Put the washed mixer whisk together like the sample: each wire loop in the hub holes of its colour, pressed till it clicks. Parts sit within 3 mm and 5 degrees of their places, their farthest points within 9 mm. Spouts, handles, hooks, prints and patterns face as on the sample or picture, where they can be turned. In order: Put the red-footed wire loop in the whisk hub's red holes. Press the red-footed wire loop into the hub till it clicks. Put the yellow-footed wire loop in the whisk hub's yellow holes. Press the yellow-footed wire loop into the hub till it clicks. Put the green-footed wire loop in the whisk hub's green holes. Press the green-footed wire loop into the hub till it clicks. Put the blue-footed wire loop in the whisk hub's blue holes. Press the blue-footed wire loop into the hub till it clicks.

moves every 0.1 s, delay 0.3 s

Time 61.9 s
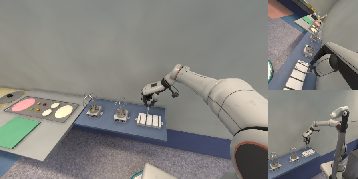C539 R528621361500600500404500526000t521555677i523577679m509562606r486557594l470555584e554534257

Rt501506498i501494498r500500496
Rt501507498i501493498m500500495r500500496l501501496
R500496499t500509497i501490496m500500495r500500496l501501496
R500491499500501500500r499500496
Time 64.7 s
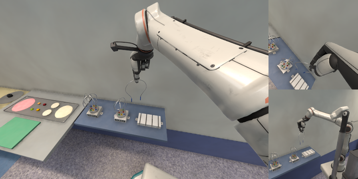C539 R503569365500600500494500600000t521556676i523575678m509564589r486561580l469559573e553533243

R477497504500517500500
R477497504500518500500
R477498503500518500500
R478498503499517500500
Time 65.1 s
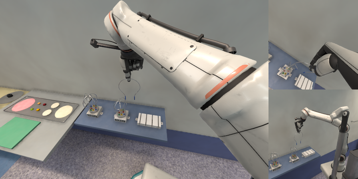C539 R493568367500600500521500598000t521556676i523575678m509564589r486561580l469559573e547533252

R479498503499516499500
R482498503499514499500
R485498502500512500500
R489499502500509500500
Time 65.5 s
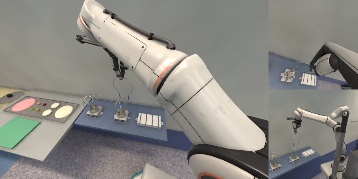C539 R483567368500600501547499588000t521556676i523575678m509564589r486561580l469559573e536537263

R493499501499506500500
R496500500499504500500
R499500499
R500499499
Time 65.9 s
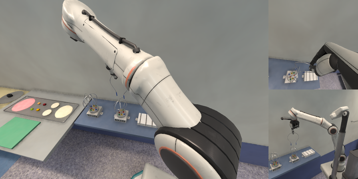C539 R477566369500600501560499580000t521556676i523575678m509564589r486561580l469559573e528541270

hold
hold
hold
R501501499
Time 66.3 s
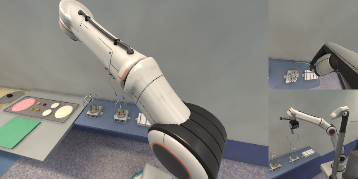C539 R476566369500600500561500579000t521556676i523575678m509564589r486561580l469559573e527541271

R501504499
R500508498
R500512498
R500517498500501500500
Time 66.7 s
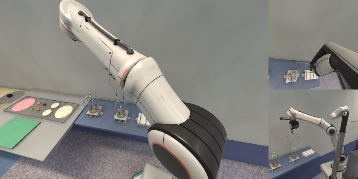C539 R476567369500600500561500579000t521556676i523575678m509564589r486561580l469559573e527541271

R500521498
R499526498
R500529498
R501530499
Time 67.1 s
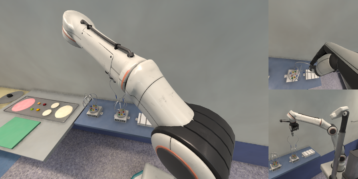C539 R475575369501600500562500579000t521556676i523575678m509564589r486561580l469559573e528540269

R501530499
R501531499
R501530499
R501526498
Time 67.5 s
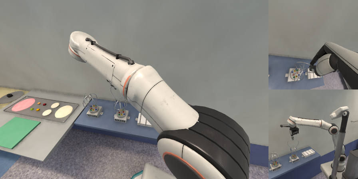C539 R475589369501600500562500579000t521556676i523575678m509564589r486561580l469559573e530539267

R501522498
R501518499
R501514499
R501508499
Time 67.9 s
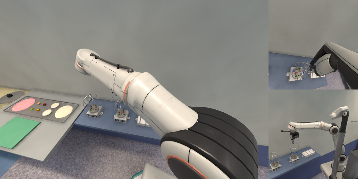C539 R475601369501600500562500579000t521556676i523575678m509564589r486561580l469559573e531538266

R501504499
hold
hold
hold
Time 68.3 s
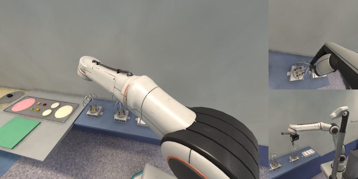C539 R475606369501600500562500579000t521556676i523575678m509564589r486561580l469559573e531538266

hold
hold
R501501499500501501500
R501502499
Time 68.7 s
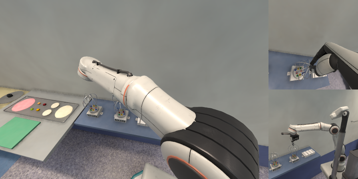C539 R475606369501600500562500579000t521556676i523575678m509564589r486561580l469559573e531538266

R501503499t502510497i501491498
R501502499
R501502499
R501503498500501500500
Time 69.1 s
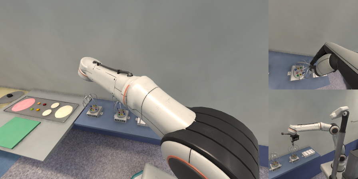C539 R475607369500600500562500578000t521556676i523576678m509564589r486561580l469559573e531538266

R501503498
R500504499
R501505500
R502505501
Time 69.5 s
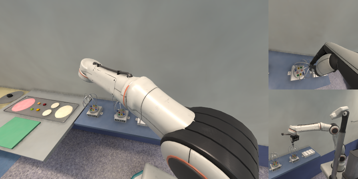C539 R475608368500600500563500578000t521556676i523576679m509564589r486561580l469559573e531539266

R503503502i501492497
R502502501t500506498
R501501500
R501500500
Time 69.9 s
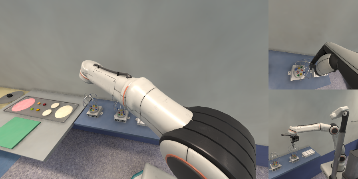C539 R475610369500600500563500578000t522559675i524572678m509564589r486561580l469559573e531539266

hold
hold
R501499499
hold
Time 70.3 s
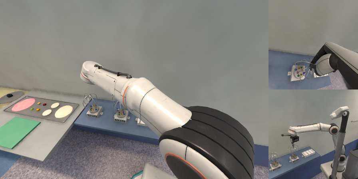C539 R475611369500600500563500578000t521559675i524573678m509564589r486561580l469559573e531539267

hold
R501498499
R501497499
R500496499
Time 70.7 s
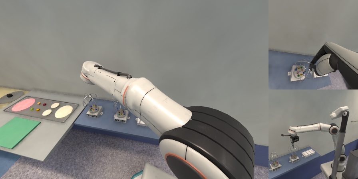C539 R475611369500600500563500578000t521559675i524573678m509564589r486561580l469559573e531539267

R500496498
R500496498
R500496498
R500497498
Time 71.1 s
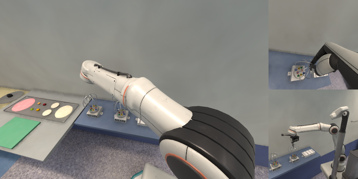C539 R475610369500600500563500578000t521559675i524573678m509564589r486561580l469559573e531539266

R501498498
hold
R501499499
hold
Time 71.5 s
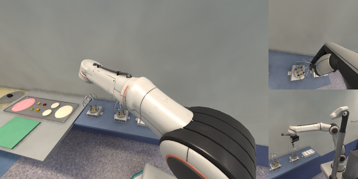C539 R475609368500600500563500578000t521559675i524573678m509564589r486561580l469559573e531539266

hold
R501499499
hold
hold
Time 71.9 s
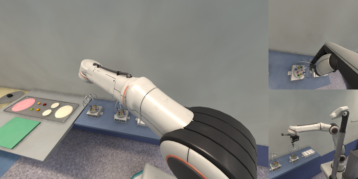C539 R475609368500600500563500578000t521559675i524573678m509564589r486561580l469559573e531539266

hold
hold
hold
hold
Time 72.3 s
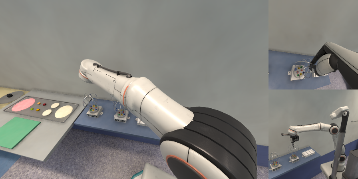C539 R475609368500600500563500578000t521559675i524573678m509564589r486561580l469559573e531539266

R502500500500501500500
R503500500500502500500
R503500500
R502499500500501500500
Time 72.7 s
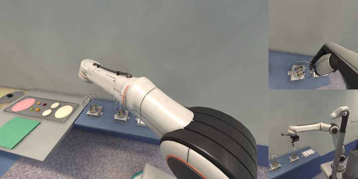C539 R475609368500600500563500577000t521559675i524573678m509564589r486561580l469559573e531539266

R502499500
R502500500500501500500
hold
hold
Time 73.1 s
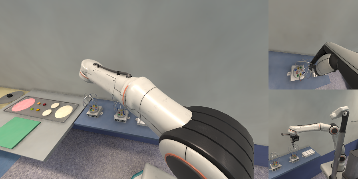C539 R476609369500600500565500576000t521559675i524573678m509564589r486561580l469559573e531539267

hold
hold
hold
hold
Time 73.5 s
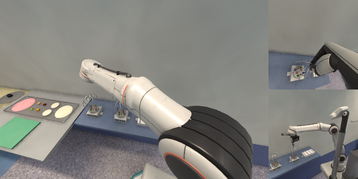C539 R476609369500600500565500576000t521559675i524573678m509564589r486561580l469559573e530539267

hold
hold
hold
hold
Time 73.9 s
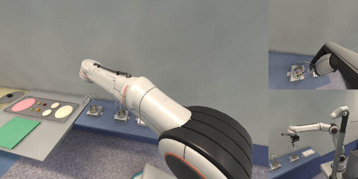C539 R476609369500600500565500576000t521559675i524573678m509564589r486561580l469559573e530539267

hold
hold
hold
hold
